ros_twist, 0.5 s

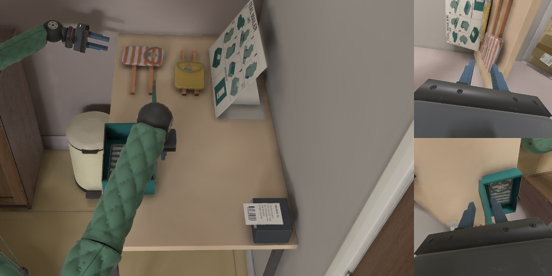R 746 1 1033, 2 26 -97, -100 5 0, 36. L 602 750 855, 97 -16 -21, -20 3 -98, 36. Camera 680 -881 2097, 16 65 -74, 99 -14 8

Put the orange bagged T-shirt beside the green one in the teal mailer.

right_twist: {linear: {x: -0.001, y: 0.000, z: 0.000}, angular: {x: 0.00, y: 0.00, z: 0.00}}
right_gripper: {position: 0.036}
left_twist: {linear: {x: 0.023, y: 0.006, z: -0.025}, angular: {x: 0.00, y: 0.00, z: 0.00}}
left_gripper: {position: 0.036}
